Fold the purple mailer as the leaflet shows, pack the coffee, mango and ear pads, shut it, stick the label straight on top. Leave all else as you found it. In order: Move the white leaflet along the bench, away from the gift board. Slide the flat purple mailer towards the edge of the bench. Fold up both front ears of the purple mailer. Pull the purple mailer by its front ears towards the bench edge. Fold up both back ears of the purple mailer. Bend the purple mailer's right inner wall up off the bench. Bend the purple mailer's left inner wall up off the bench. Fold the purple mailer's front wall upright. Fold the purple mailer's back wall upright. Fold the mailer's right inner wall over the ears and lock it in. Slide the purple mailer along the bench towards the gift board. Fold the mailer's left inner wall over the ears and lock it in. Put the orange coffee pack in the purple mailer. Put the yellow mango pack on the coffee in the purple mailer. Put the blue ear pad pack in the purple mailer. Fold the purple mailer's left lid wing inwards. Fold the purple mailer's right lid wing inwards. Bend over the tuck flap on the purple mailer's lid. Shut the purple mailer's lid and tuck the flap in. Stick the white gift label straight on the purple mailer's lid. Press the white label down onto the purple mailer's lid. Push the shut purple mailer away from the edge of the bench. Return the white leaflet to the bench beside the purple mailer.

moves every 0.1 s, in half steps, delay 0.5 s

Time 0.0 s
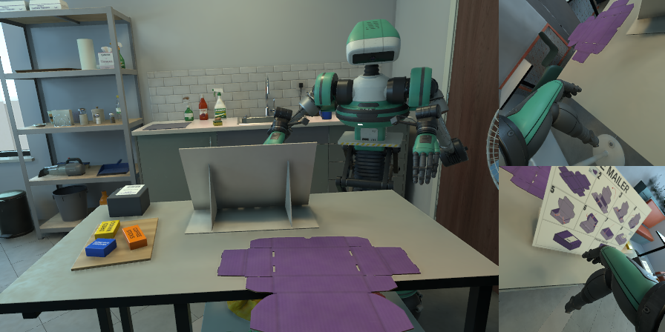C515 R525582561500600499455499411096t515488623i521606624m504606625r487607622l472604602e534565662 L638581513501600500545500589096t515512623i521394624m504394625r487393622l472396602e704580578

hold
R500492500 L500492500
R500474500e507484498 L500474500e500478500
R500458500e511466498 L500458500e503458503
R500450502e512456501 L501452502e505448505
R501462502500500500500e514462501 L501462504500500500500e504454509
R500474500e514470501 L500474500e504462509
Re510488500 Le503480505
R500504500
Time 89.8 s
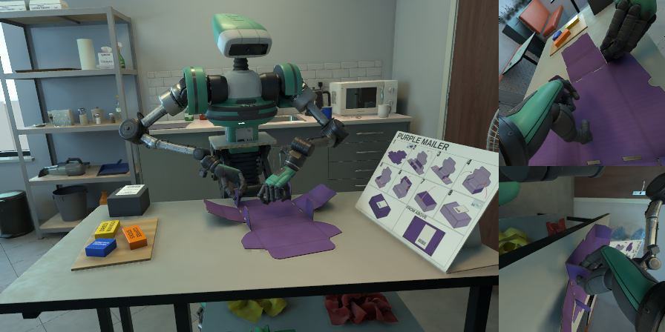C515 R484603539520564426593511534001t515542622i521558625m504558624r487557622l472559609e376545593 L519604519500600500591500542030t516484607i516422607m507457574r490460566l479461560e588557596

Rt504528484i499483492m501492496
Ri499482492r501494497
Rr501493497
Rt503527485r501494497
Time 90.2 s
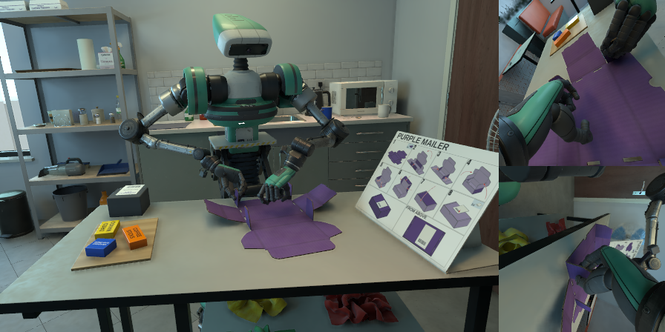C515 R484603539520564426593511534000t516543622i521558625m504557625r487557621l473559609e376545593 L519604519500600500591500542030t516484607i516422607m507457574r490460566l479461560e588557596

hold
hold
hold
hold
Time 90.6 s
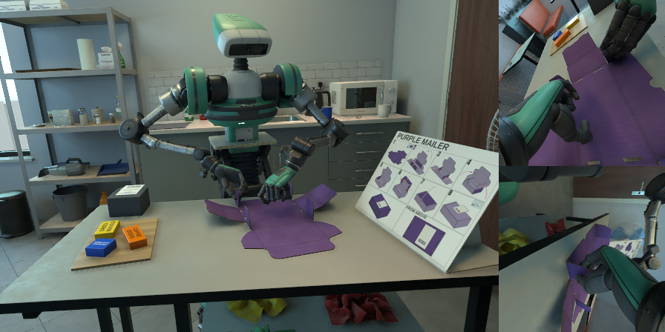C515 R484603539520564426593510534000t516545622i522557624m504557624r487556622l472556609e376545593 L519604519500600500591500542030t516484607i516422607m507457574r490460566l479461560e588557596

L498498501
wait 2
L500500502
hold
R498500501 L500500502
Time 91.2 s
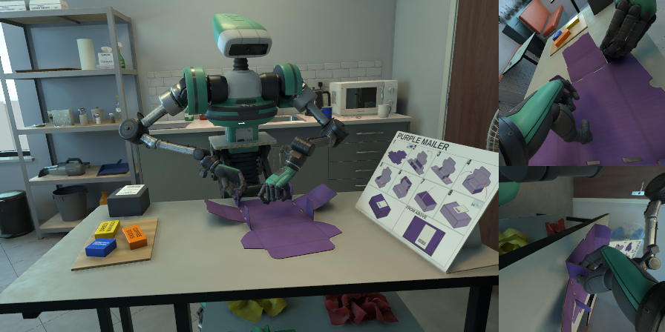C515 R484603539520564426593510535000t516545622i522557624m505556624r488555621l472556609e376545593 L519604519500600500591500542030t516484607i516422607m507457574r490460566l479461560e588557596

R493498511 L495498511
R490498518 L490498518
R492500515 L492500515
hold
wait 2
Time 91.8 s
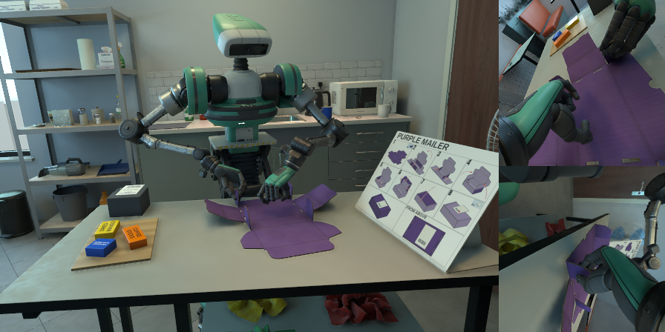C515 R483603539520564426593510535000t516545622i522557624m505556624r488555621l472556609e376545593 L519604519500600500591500542030t516484607i516422607m507457574r490460566l479461560e588557596

hold
hold
R502500499
hold
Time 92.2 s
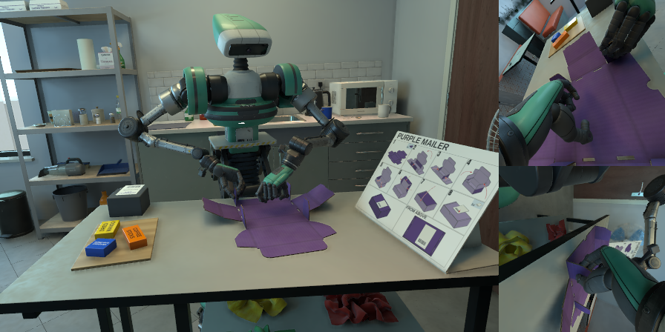C515 R482603542520564426593510534000t517545622i522557624m505556624r488554621l472556609e375543595 L518604522500600500591500542030t516484607i516422607m507457574r490460566l479461560e589558597

hold
hold
Rt503526485i498481491m500493497 L500520500
L500540498
L500542500
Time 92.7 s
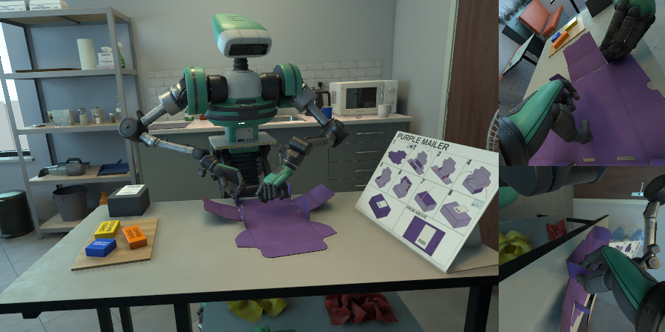C515 R482603542520564426593510534000t517545622i522557624m505556624r488554621l472556609e375543595 L518604522500600500591500542030t516484607i516422607m507457574r490460566l479461560e589558597

L500534500498498500500
L500528500
L500522500
Rt500528485i492481491m500495498 L500520500
hold
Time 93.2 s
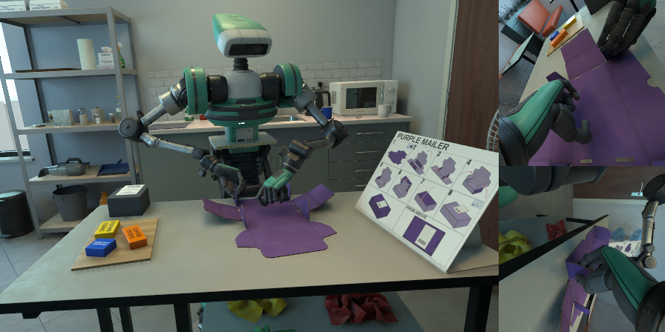C515 R483603542520564426593510534000t518544622i527556624m505556624r488554621l472556609e375544595 L518608522500600500591500542030t516484607i516422607m507457574r490460566l479461560e588559598

hold
R498502500502506500500i492480490 Li500500501
R497500497503510503500 Lt499501501
R498494491513508505500
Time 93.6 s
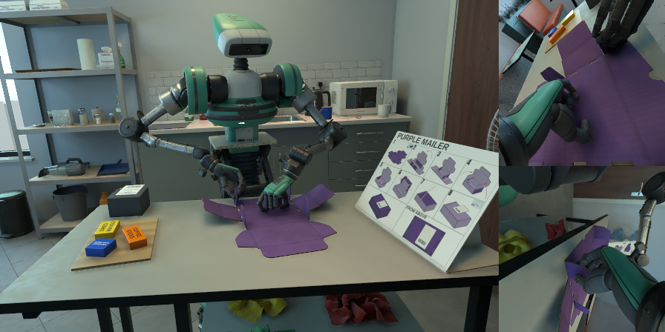C515 R483603542520564426593510534000t519544622i527556624m505555624r488554621l472556609e375544595 L518613521500600499590500543029t516484607i516422607m507457574r490460566l479461560e587560598

R502490484527504507500 Li500500501
R503488480535500506500i497480490
R503490478537500507500 L500520502
R503490478537500509500
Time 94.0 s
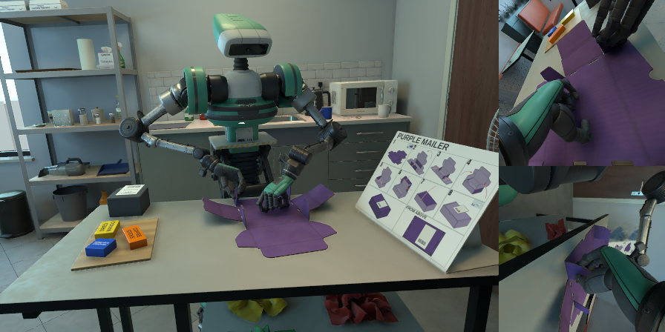C515 R483603542519564426594510533000t518544622i526556624m505555624r488554621l472556609e376544596 L518613521501600499590500543029t517484607i516422607m507457574r490460566l479461560e586560598

R503492478537502509500 Lt498501501
R506492477537502507500
R506494477537502507500
R506496477537500507500
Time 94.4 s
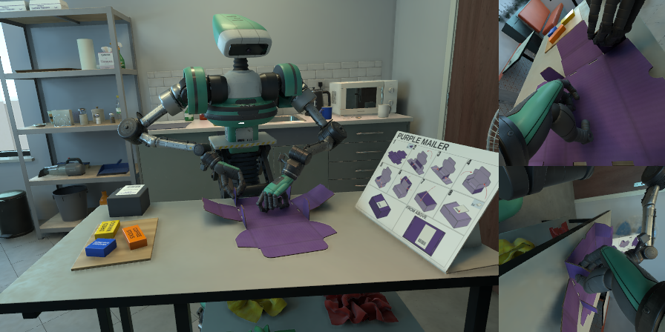C515 R482602540513577437595509531000t518544622i523557625m504556624r488554621l472556609e376544588 L518613521501600499590500543029t517484607i516422607m507457574r490460566l479461560e586560598

R506496477537500507500
R506498475537502507500 Lt499502500
R506502475537502507500
R506504475537502507500 Li500499501
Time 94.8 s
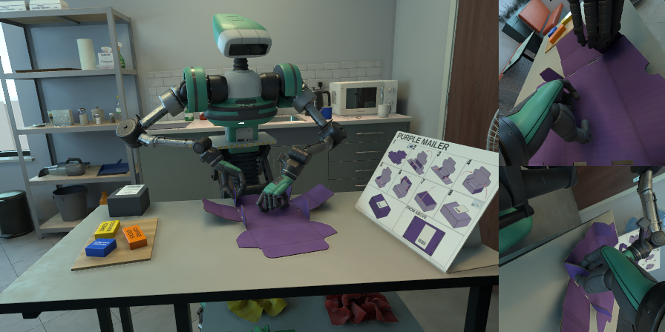C515 R483601538508591460594506533000t518544622i523556624m504555624r488553620l472556609e380545577 L518613521501600499590500543029t516484607i516422607m507457574r490460566l479461560e586560598

R506504475537502507500
R504506476537502509500 Lt500502501
R504508476537500509500
R504510476537500509500
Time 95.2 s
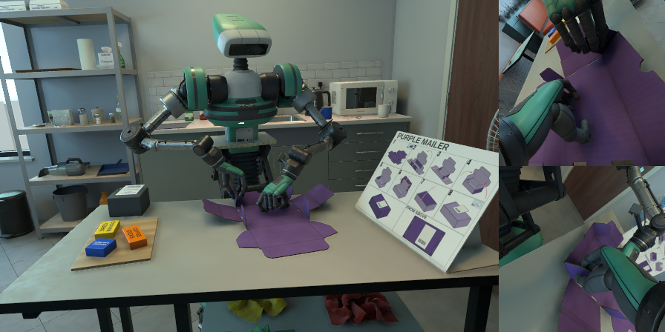C515 R483601535503599485594502535000t518544622i523556624m504555624r488553620l472556609e387550570 L518613521501600499590500543029t516484607i516422607m507457574r490460566l479461560e586560598

R502512476537502509500
R502516476535502508500t500527485i496479490r501497499
R504520476531502507500
R503522480519500505500 Lt501502500i500498501
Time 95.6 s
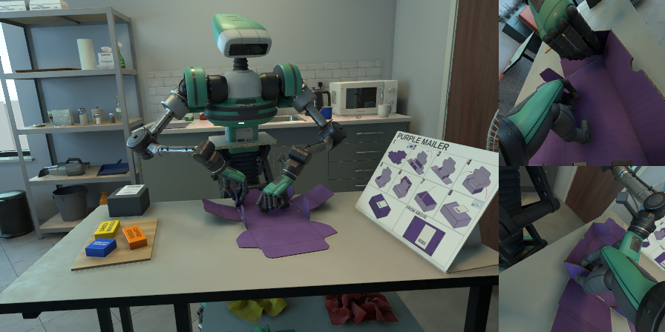C515 R484601532497599512594498534000t518544622i523556625m504555624r488553620l472556609e396555562 L517613521500600499590500543029t515484607i516423607m507457574r490460566l479461560e586560598

R502522484t499527485i496478489
R500518490
hold
Ri500481491m500494497 Lt501502501
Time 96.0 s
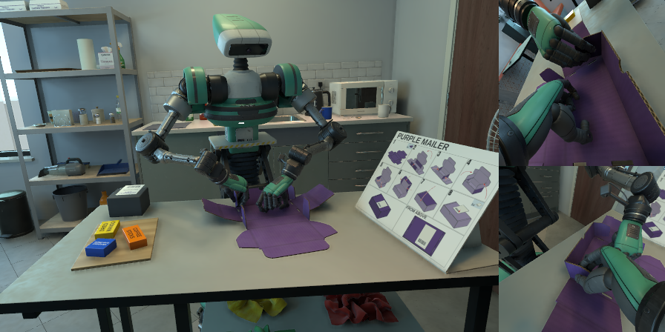C515 R484603529492592538594494534000t518544622i524557625m504555624r488553620l472556609e406557556 L517613521501600499590500543029t515484607i516423607m507457574r490460566l479461560e586560598

hold
hold
L501480502
L502440500i499498501
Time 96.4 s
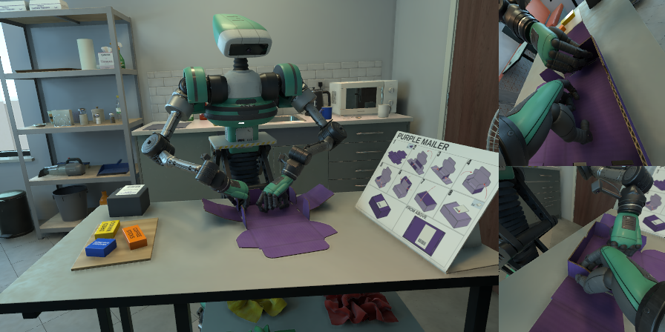C515 R485605526490588546594493533000t517545622i520557624m504556624r489554621l472556609e411558553 L518613521500600499590500543029t516484607i516422607m507457574r490460566l479461560e586560598

L503412497
L508418502499502504500t500499499i500501499
L523448508491508510500
L538480511482512516500
Rt499526486i500480491 L548496516479514520500
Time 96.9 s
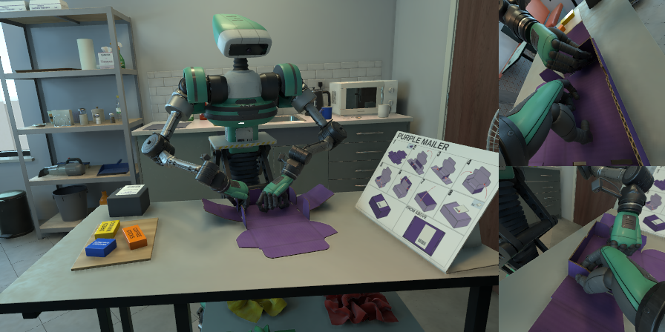C515 R485605526490588546594493533000t517545622i520557624m504556624r489554621l472556609e411558553 L518612522501600500591499542031t516485607i516421608m507457574r490460566l479461560e587560598

L550498516479516520500t499500500
L548498516477516519500
Ri504483493 L546500513477514519500
L548500514479514520500
